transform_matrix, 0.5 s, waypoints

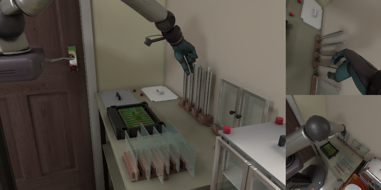R 715 -52 239, 28 -38 -88, 62 77 -14, 34, tips 15 22 125, 24 71 126, 6 71 125, -10 40 66, -22 39 59. Base. Camera 245 -941 506, 27 90 -35, 96 -29 -1
matrix: -0.730 0.625 0.277 0.715 0.513 0.769 -0.382 -0.052 -0.452 -0.137 -0.882 0.239; gripper: 0.034; thumb: 0.015 0.022 0.125; index: 0.024 0.071 0.126; middle: 0.006 0.071 0.125; ring: -0.010 0.040 0.066; little: -0.022 0.039 0.059
base: 0.000 0.000 0.000

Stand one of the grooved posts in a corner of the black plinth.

matrix: -0.790 0.075 0.608 0.782 0.054 0.997 -0.053 -0.076 -0.610 -0.009 -0.792 0.275; ring: -0.010 0.040 0.067; little: -0.021 0.039 0.059
